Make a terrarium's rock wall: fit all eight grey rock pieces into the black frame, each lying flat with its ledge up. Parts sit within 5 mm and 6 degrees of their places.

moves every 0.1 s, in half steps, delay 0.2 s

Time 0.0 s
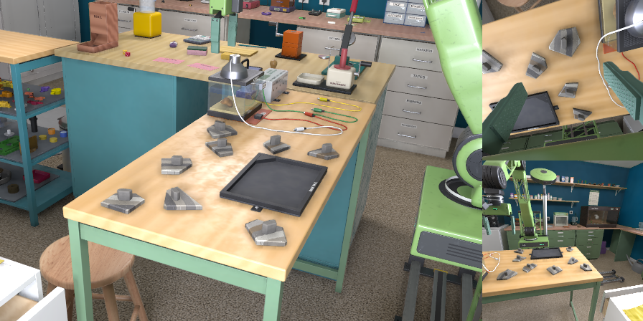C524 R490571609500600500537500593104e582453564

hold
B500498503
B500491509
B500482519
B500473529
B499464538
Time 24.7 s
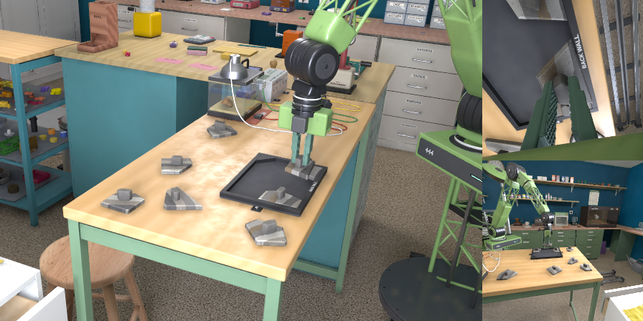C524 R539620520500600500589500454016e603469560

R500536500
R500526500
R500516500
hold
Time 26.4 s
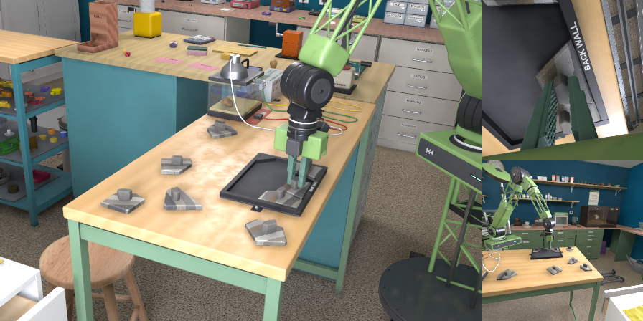C524 R538632517500600500587500450016e596476555

R500500500
hold
R500500500500500500530
hold
R500498500
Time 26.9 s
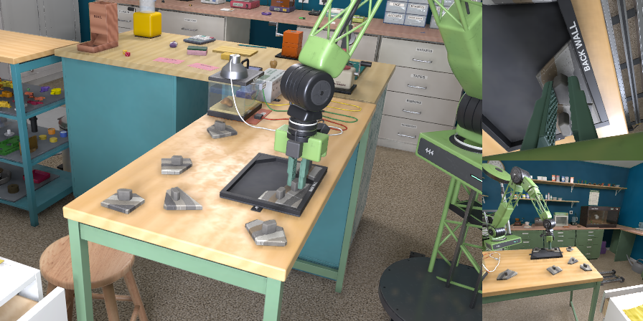C524 R538633517500600500587500450016e595477554

R500496500
R500494500
R500488500
R500478500
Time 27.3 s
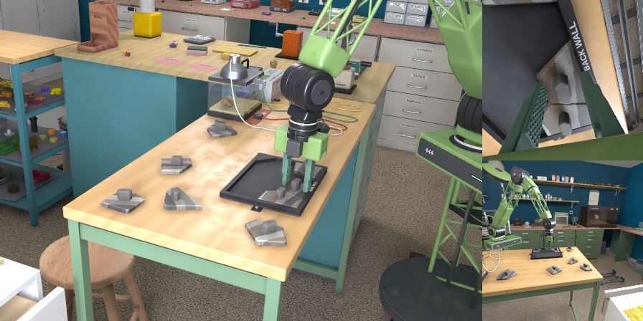C524 R538632517500600500587500450046e596476555

R495462503500494500500
R485452506500486500500
R462458515500466500500
R439474523500446500500
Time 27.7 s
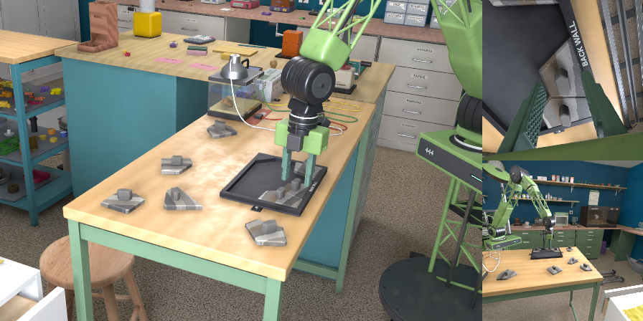C524 R538628517500600500587500451046e598474556

R425490527500434500500
R422496529500430500500
R420500530500428500500
R418500531500428500500
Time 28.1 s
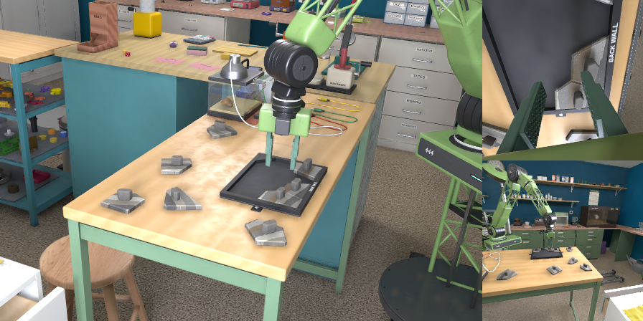C524 R526621522500600500599500485046e595474561

R420500530500428500500
R420502530500428500500
R421500531498428501500
R421500531498428501500
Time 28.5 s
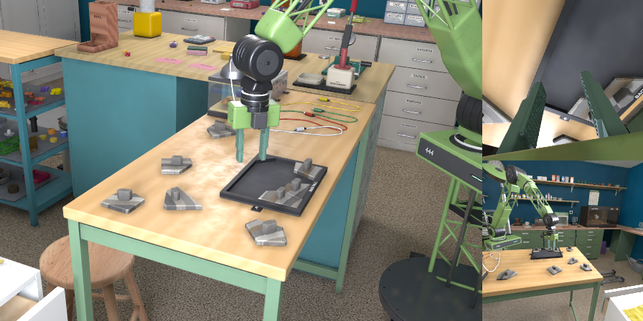C524 R509621528501600500593499538046e585480565

R418500531500426500500
R416502530500426500500
R415506532501426502500
R416506534499428503500
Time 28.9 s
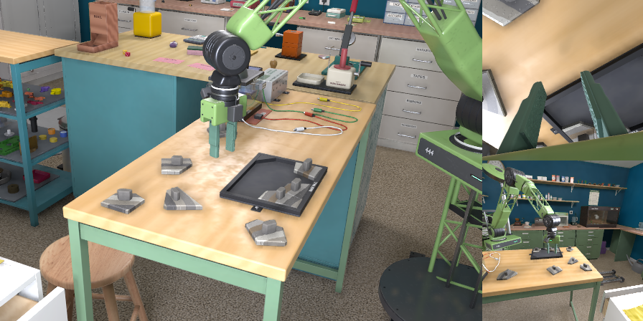C524 R492621535501600500559500580046e576487569

R418512531498438501500
R425520529500452500500
R446522519501472502500
R469516511501488502500
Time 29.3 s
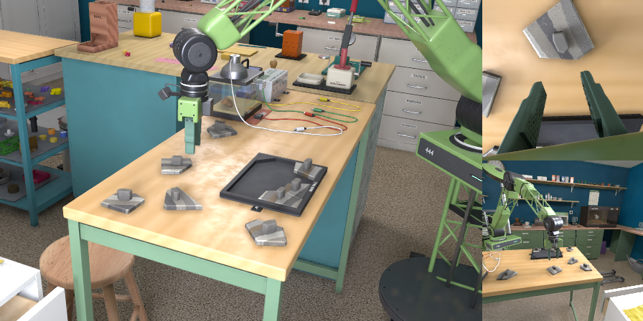C524 R473622542500600500512500599046e565496573

R489508504
R496504500
hold
hold
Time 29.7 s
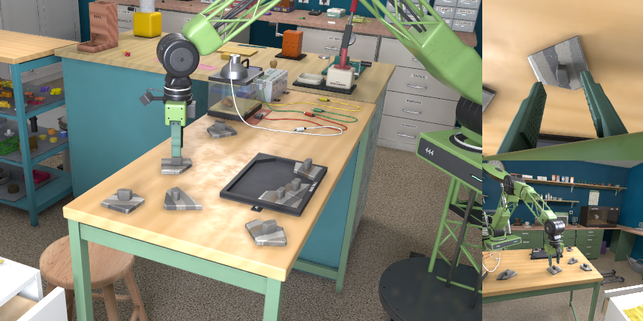C524 R465626545500600500498500600046e559502575

R500514500
R501526502497502499500
R501534502
R501530502
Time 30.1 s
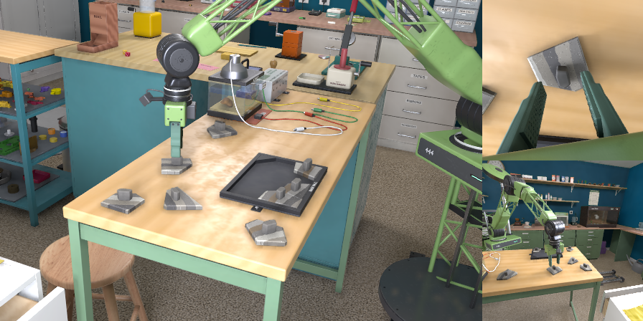C524 R465627545500600500498500600046e559503574

R502524499
R500516500
hold
hold
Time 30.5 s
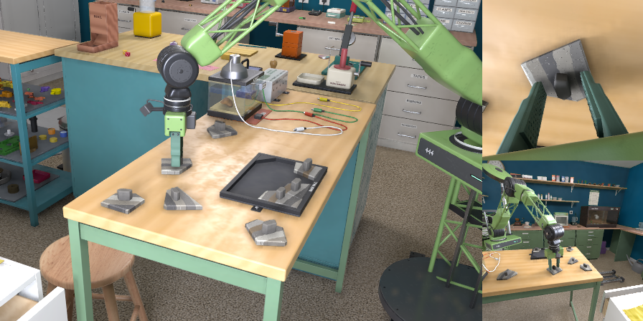C524 R466633545500600499499501600046e557505574

hold
R500500500500500500462
hold
hold
hold
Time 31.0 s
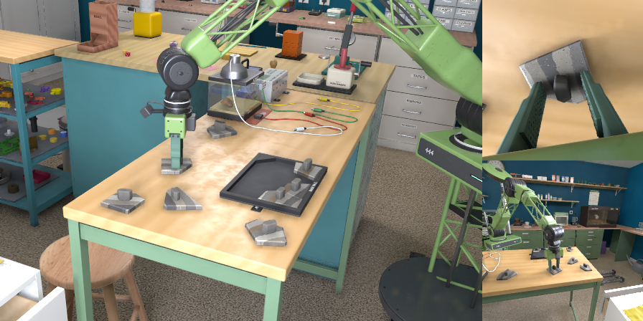C524 R465634545500600499499501600044e557506574

hold
hold
R500496500
R500482500
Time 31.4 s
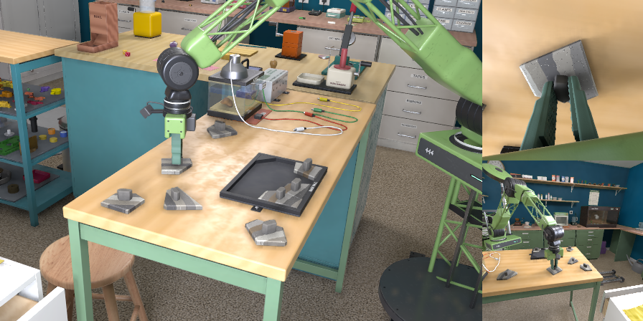C524 R466634545500600499499501600016e557506574

R502464499501500502500
R507446496503496501500
R517440490503488501500
R540450477500470500500
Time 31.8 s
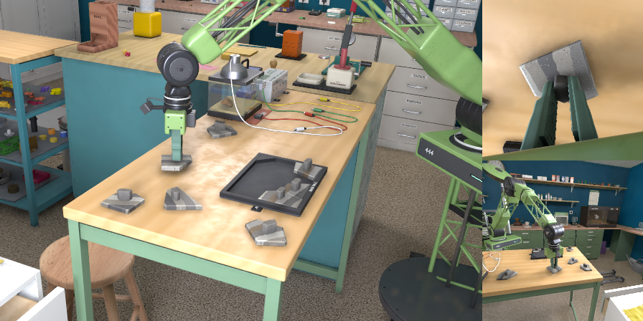C524 R466630545500600500499500600016e558504574

R564466463500452500500
R581484452500440500500
R593494445500432500500
R598498442499428498500
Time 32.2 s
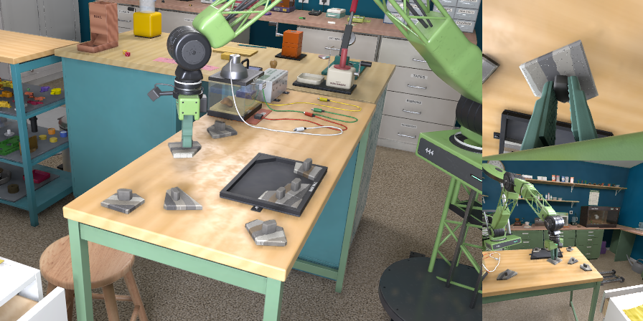C524 R474620540499600500478500598016e566495572

R601498442501428497500
R596500445500434500500
R589500447500446500500
R571506459499464498500
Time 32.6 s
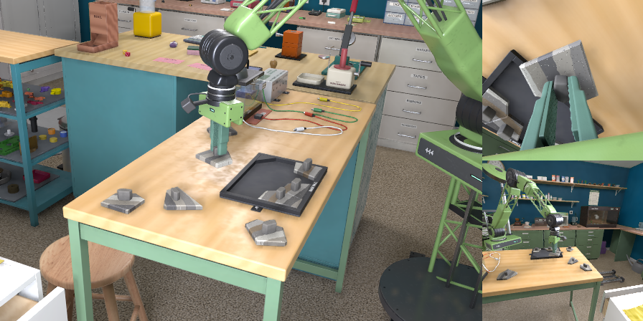C524 R494619528499600500432499573016e578486566

R549514472499482498500
R524526486
R508536493500498500500
R502536499
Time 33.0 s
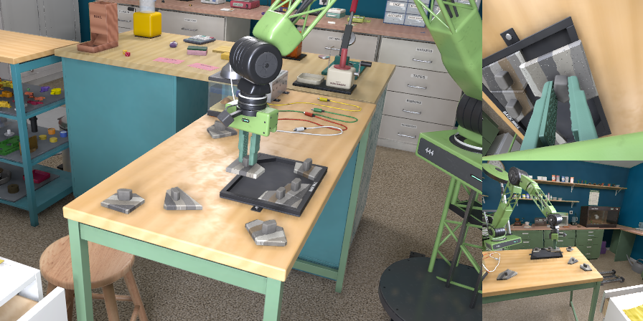C524 R510621519499600500414500551016e586481560

R501526502
R500512500
hold
hold
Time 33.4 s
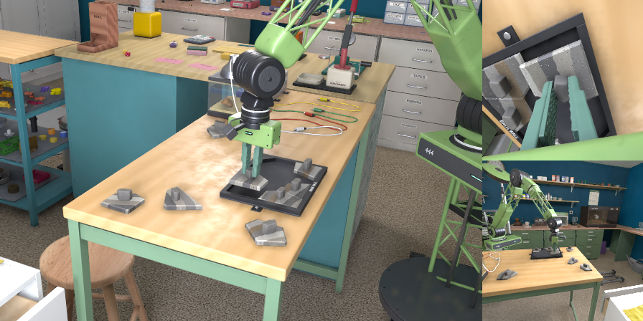C524 R511628518499600500413500550016e584484558

hold
R500502500
R502504503501500497500
R503506505
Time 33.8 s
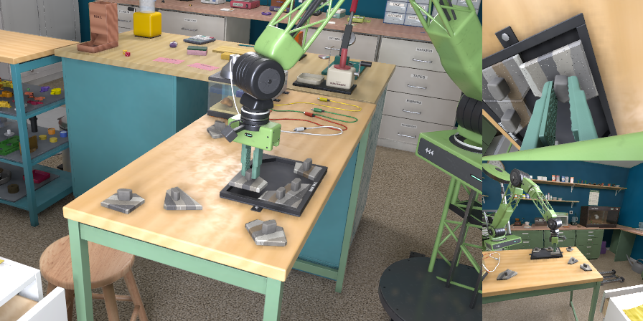C524 R511628518499600500413500550016e584484558

R502508503
R500508500
R499510498
R499508498
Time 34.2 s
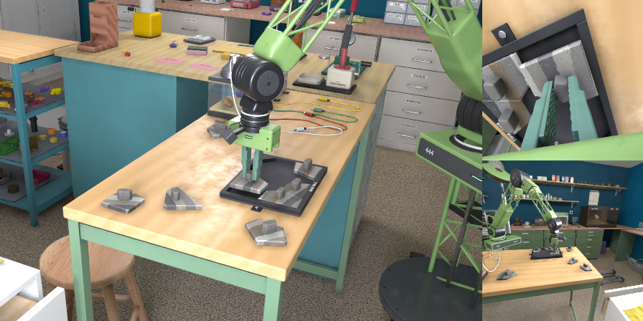C524 R511630519501600500413500550016e583485558

R499506494
R497504490
R495504491
R495504491
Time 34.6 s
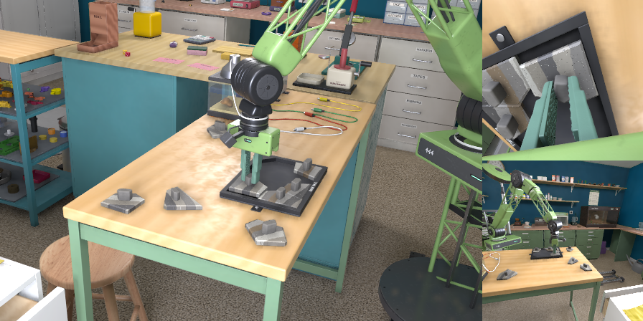C524 R511632518501600500413500550016e582486557

R495506491
R498506492
hold
R501500502
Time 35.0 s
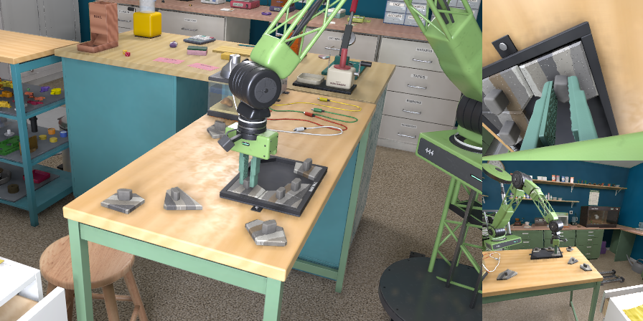C524 R510633516501600500413500550016e581488556

R499500503
hold
hold
hold
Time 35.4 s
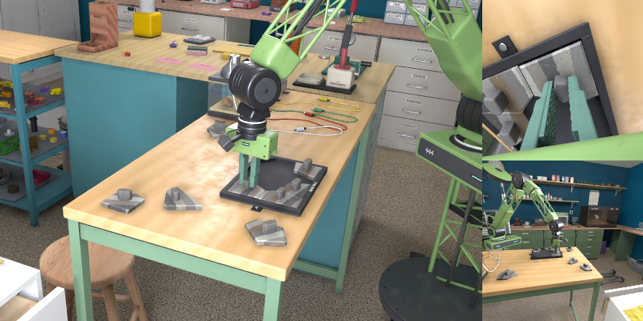C524 R510633516501600500413500550016e581488556

hold
R500498500500500500530
hold
R500496500
R500494500
R500486500
R499474498500502500500
R491458496500506500500
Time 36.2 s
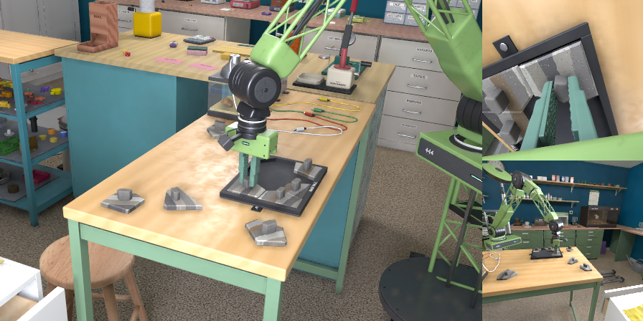C524 R510632516501600500413500550016e581487556

R478450494500510500500
R448460486500524500500
R416474474500542500500
R389492467500554500500
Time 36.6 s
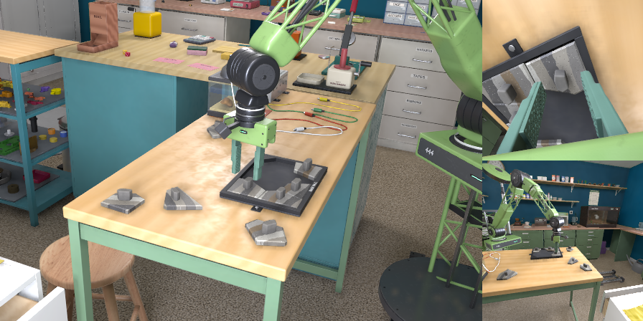C524 R508624516501600500415500553046e583485557

R375498463500562500500
R369502460500564500500
R370504462499564503500
R378506464499560503500
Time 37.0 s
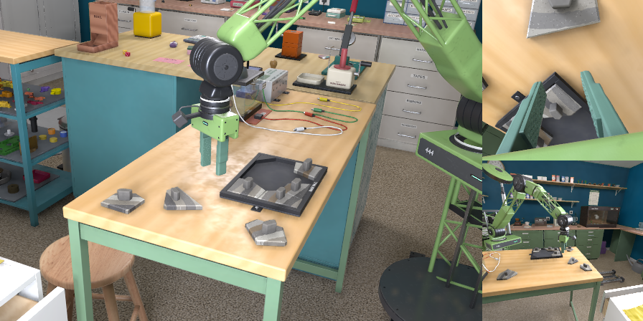C524 R486620509501600500441501581046e573497555

R384508467499554503500
R394514468501544502500
R405520471501532502500
R424524476498522501500
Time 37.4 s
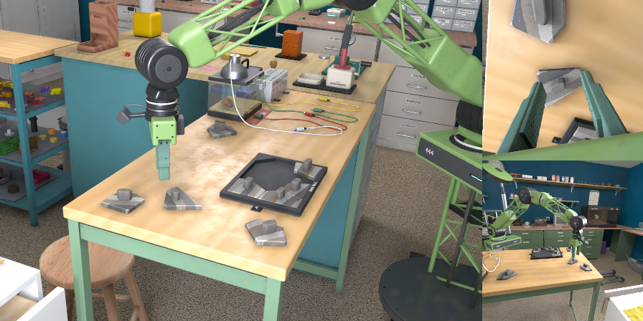C524 R460621502501600500481500598046e557519550

R453522486498512501500
R478512494
R492506498
hold
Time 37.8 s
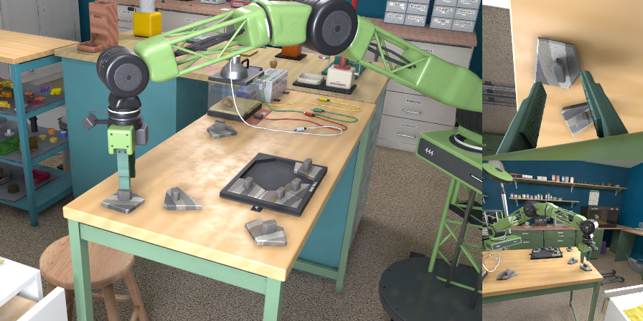C524 R444625497501600500499500600046e546542546

hold
hold
R499514498501498502500
R498526497
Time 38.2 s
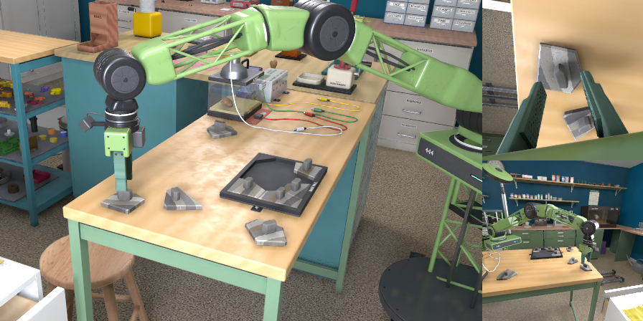C524 R443626497500600500499500600046e545543546

R500534496500498500500
R501532497
R502522499
R500514500
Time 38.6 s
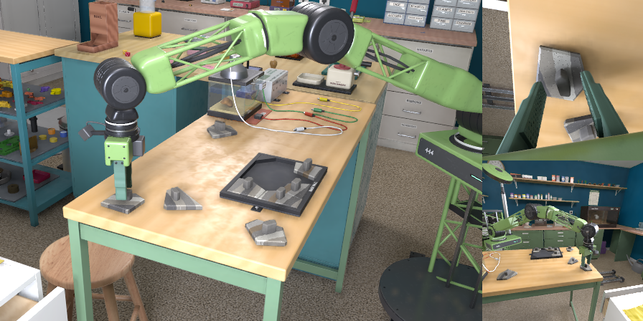C524 R443631496500600500498500600046e545545545

hold
hold
hold
R500500500500500500462
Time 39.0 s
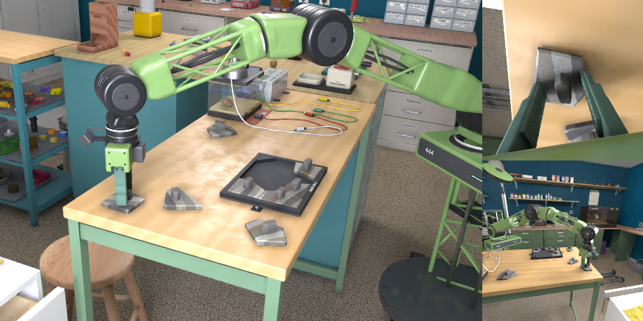C524 R443634496500600500498500600046e544546545

hold
hold
hold
hold
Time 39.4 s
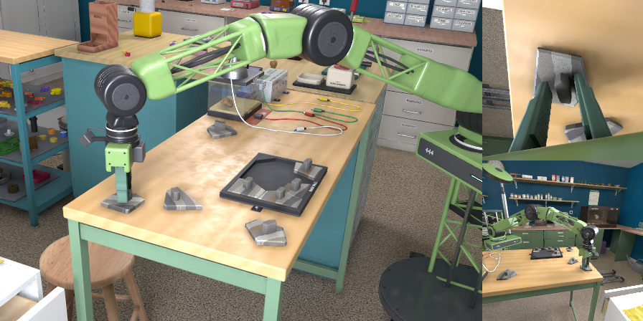C524 R443634496500600500498500600023e544546545

hold
R500496500
R500482500
R500466500
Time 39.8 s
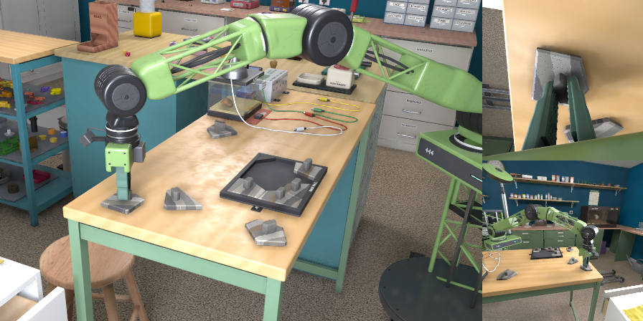C524 R443634496500600500498500600014e544546545

R505446501500506500500
R517438506500514500500
R543446515500532500500
R567466524500552500500
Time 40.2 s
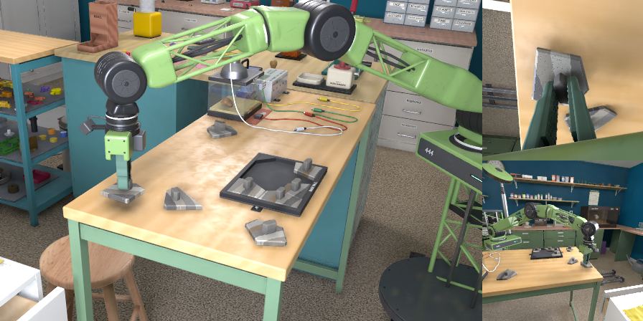C524 R443625496500600500501500600014e546543546

R586484529500568500500
R595494533500576500500
R599498533502578499500
R600498535501578497500
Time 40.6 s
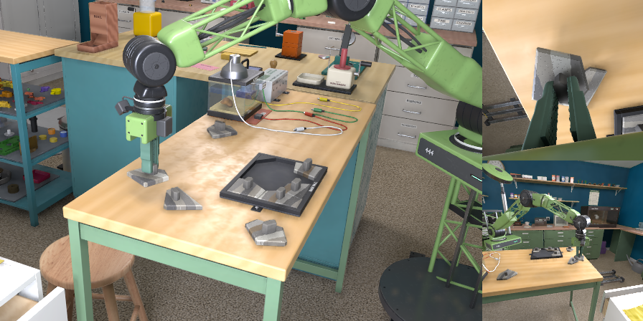C524 R459619501499600500542501591014e555522549

R599498533499580498500
R598498534500580500500
R599496533502578499500
R599498536501578497500
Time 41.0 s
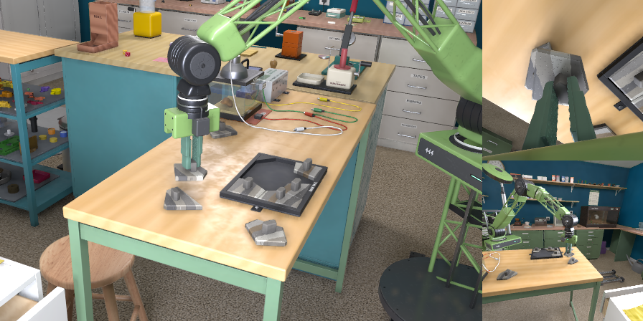C524 R480620509499600500585501552014e568501554

R599500536499580498500
R599498536500580500500
R598498534502574499500
R597498532501566497500
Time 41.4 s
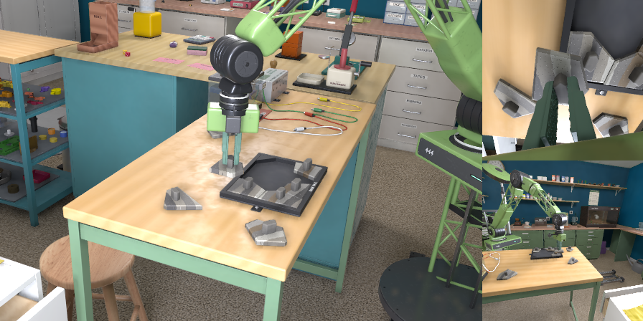C524 R502620516499600500600501496014e581487558

R583502529501552497500
R563508522500530500500
R536522511500514500500
R516532504
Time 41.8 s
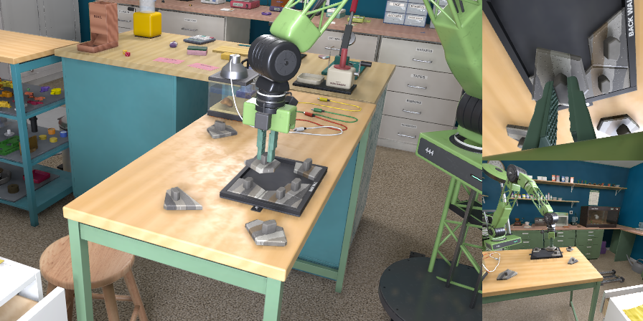C524 R521620523500600500588500453014e592476562

R504536502
R498532501
R498520501
R500510500
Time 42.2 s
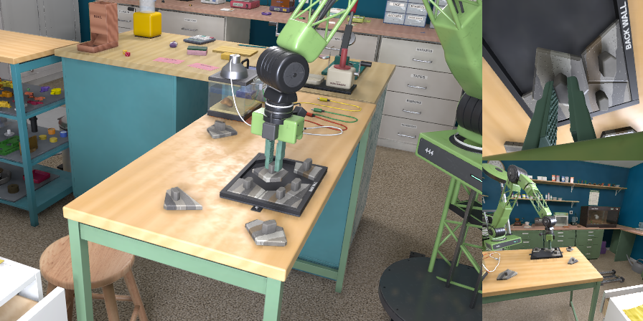C524 R524626524500600500587500450014e592476561

hold
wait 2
R499502498
R501506497
R502508499
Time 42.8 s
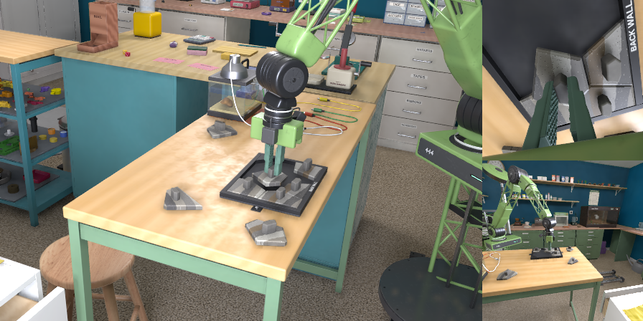C524 R524628524500600500587500450014e590478560

R500508500
R499510498
R499512498
R501510497
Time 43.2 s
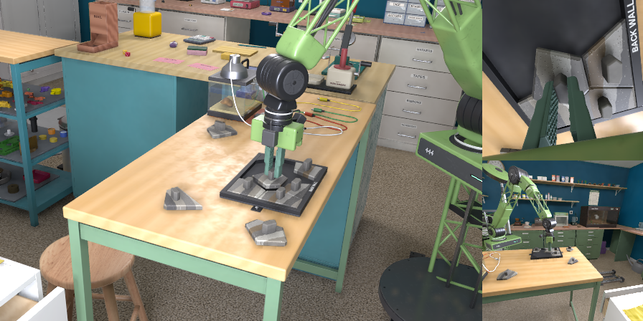C524 R524630524500600500587500450014e590478560

R501508497
R501506497
hold
hold
